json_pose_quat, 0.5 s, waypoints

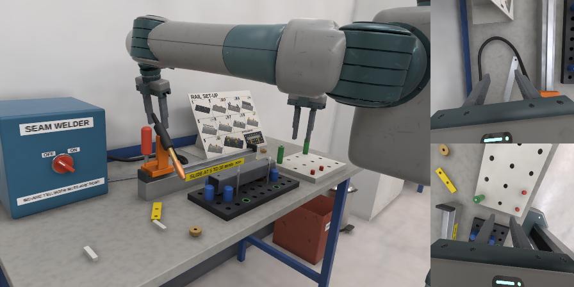R 451 -309 157, 0 0 -100, -99 -17 0, 40. L 812 89 185, 9 -23 -97, -99 -10 -6, 66. Base. Camera -98 726 444, 67 -69 -28, -71 -71 6
{"right": {"position": [0.451, -0.309, 0.157], "rotation": [0.001, -0.764, 0.645, 0.000], "gripper": 0.040}, "left": {"position": [0.812, 0.089, 0.185], "rotation": [0.056, 0.735, -0.667, 0.110], "gripper": 0.066}, "base": [0.000, 0.000, 0.000]}

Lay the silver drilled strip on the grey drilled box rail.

{"left": {"position": [0.859, 0.137, 0.108], "rotation": [0.028, 0.733, -0.671, 0.111]}}
